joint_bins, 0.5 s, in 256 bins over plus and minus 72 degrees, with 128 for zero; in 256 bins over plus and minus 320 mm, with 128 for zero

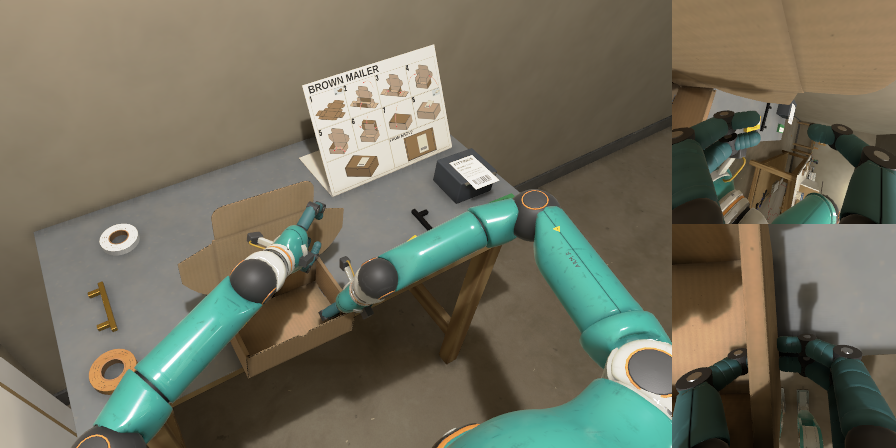R joints 108 47 -88 106 -117 71 1, 547 -41 10, 39 5 -92, -1 -100 -6, 4, tips 0 -21 129, 12 0 131, -12 0 130. L joints 96 61 -61 106 -113 30 20, 617 -19 221, 53 -76 -38, 18 -34 92, 46, tips 0 32 129, 12 -31 130, -12 -31 130. Torso joints 400. Base. Camera 45 276 930, 58 -34 -74, -50 -87 1

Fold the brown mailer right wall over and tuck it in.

128 128 128 128 128 128 128 0 128 128 128 128 128 128 128 128 128 107 106 134 119 93 119 141 94 128 128 128 128 128 128 128 128 128 128 128 128 128
